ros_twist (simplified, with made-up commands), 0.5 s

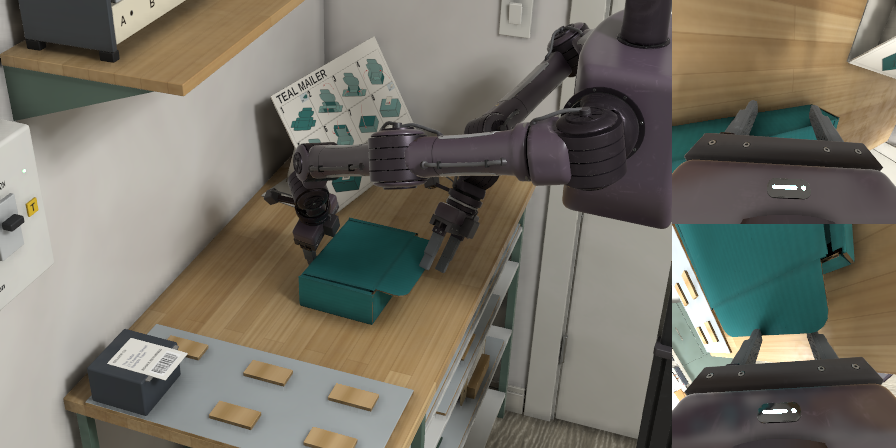R 391 -27 63, 22 52 -83, -16 -82 -55, 65. L 630 -8 55, 10 -44 -89, -4 -90 43, 75. Base. Camera -167 1568 1199, 37 -76 -53, -90 -43 -1

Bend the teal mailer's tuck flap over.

right_twist: {linear: {x: 0.038, y: -0.002, z: -0.020}, angular: {x: -0.03, y: -0.05, z: 0.09}}
right_gripper: {position: 0.065}
left_twist: {linear: {x: -0.015, y: 0.000, z: -0.001}, angular: {x: 0.00, y: 0.00, z: 0.02}}
left_gripper: {position: 0.075}
cmd_vel: {linear: {x: 0.000, y: 0.000}, angular: {z: 0.000}}
